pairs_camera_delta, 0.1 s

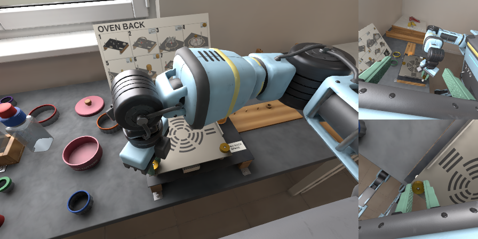R -63 109 416, 1 66 75, 36 -70 62, 23. L -296 -132 207, 92 4 40, 25 73 -64, 110. Base. Head -14 49. Camera 1288, 0 -66 -75

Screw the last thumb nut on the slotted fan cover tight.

R: position x=+0 y=+0 z=+0 rotation rx=+0.0 ry=+5.6 rz=+6.4 grip=-10 | base forward=+0 left=+0 turn_left=+0.0
